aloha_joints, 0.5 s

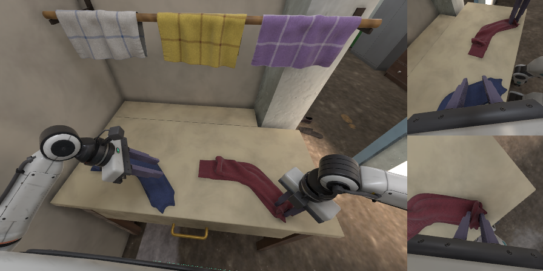R joints 60 63 -87 127 -116 77 119, 328 -241 795, 3 3 -100, -79 -61 -4, 27. L joints 1 38 -1 129 64 -89 -28, 389 192 878, 28 -50 -82, -87 -49 0, 44. Torso joints 371. Base. Head 6 49. Camera 147 8 1337, 66 7 -75, 10 -100 0
[0.015, 0.670, -0.021, 2.260, 1.112, -1.561, -0.482, 0.34, 1.049, 1.106, -1.526, 2.225, -2.032, 1.348, 2.076, 0.21, 0.371, 0.000, 0.000, 0.000, 0.099, 0.850]

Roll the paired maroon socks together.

[0.017, 0.670, -0.022, 2.259, 1.112, -1.562, -0.480, 0.34, 1.052, 1.080, -1.523, 2.201, -2.026, 1.357, 2.075, 0.05, 0.370, 0.000, 0.000, 0.000, 0.099, 0.849]
